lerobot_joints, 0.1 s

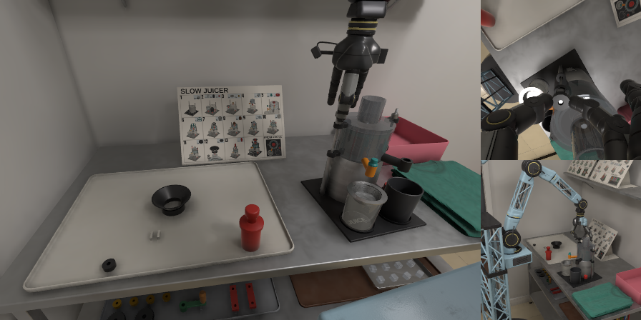R joints 10 16 -1 117 0 48 25, 599 -98 294, 0 0 -100, 81 -59 0, 21, tips 0 -23 175, 30 95 176, 0 21 177, -30 95 176. Torso joints 581. Camera 83 333 500, 83 -24 -51, -28 -96 1
{"j1.pos": 9.7, "j2.pos": 15.8, "j3.pos": -0.8, "j4.pos": 116.5, "j5.pos": 0.4, "j6.pos": 47.6, "j7.pos": 25.4, "grip.pos": 14, "thumb_x.pos": 0.0, "thumb_y.pos": -23.4, "thumb_z.pos": 175.5, "index_x.pos": 30.3, "index_y.pos": 95.2, "index_z.pos": 175.9, "middle_x.pos": 0.0, "middle_y.pos": 20.7, "middle_z.pos": 177.3, "ring_x.pos": -30.3, "ring_y.pos": 95.0, "ring_z.pos": 176.4, "t1.pos": 581.0}

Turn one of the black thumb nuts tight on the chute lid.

{"j1.pos": 9.2, "j2.pos": 15.7, "j3.pos": -1.1, "j4.pos": 116.5, "j5.pos": 0.4, "j6.pos": 47.4, "j7.pos": 27.4, "grip.pos": 14, "thumb_x.pos": 0.0, "thumb_y.pos": -24.2, "thumb_z.pos": 175.4, "index_x.pos": 30.3, "index_y.pos": 94.8, "index_z.pos": 176.0, "middle_x.pos": 0.0, "middle_y.pos": 21.7, "middle_z.pos": 177.3, "ring_x.pos": -30.3, "ring_y.pos": 94.9, "ring_z.pos": 176.4, "t1.pos": 581.1}
